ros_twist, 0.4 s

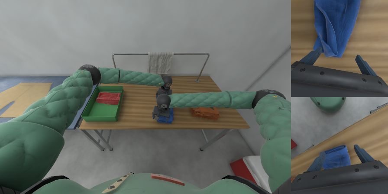R 538 -115 71, 0 0 -100, 27 96 0, 90. L 724 -167 79, 0 -4 -100, 29 96 -4, 108. Base. Head 0 46. Camera 146 -4 731, 69 0 -73, 0 -100 0

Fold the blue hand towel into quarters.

right_twist: {linear: {x: -0.018, y: 0.036, z: -0.003}, angular: {x: 0.00, y: 0.00, z: -0.14}}
right_gripper: {position: 0.090}
left_twist: {linear: {x: -0.007, y: 0.002, z: -0.001}, angular: {x: 0.00, y: 0.00, z: -0.11}}
left_gripper: {position: 0.108}
cmd_vel: {linear: {x: 0.000, y: 0.000}, angular: {z: 0.000}}
head: {pan: 0.00, tilt: 0.00}
